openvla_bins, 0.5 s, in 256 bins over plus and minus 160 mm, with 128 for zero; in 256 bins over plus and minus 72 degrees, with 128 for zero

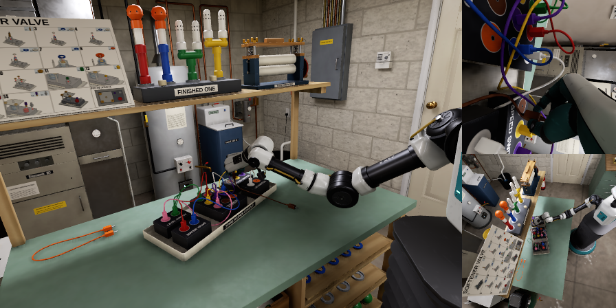R 11 87 1136, -3 44 90, -99 11 -8, 3, tips 16 32 124, 16 58 125, 7 44 65, -10 43 57, -22 41 52. Base. Camera 547, -6 -94 -32

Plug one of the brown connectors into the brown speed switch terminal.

113 127 132 128 128 128 0 128 128 128 128 128 128 128 128 128 128 128 128 128 128 128 128 128 128
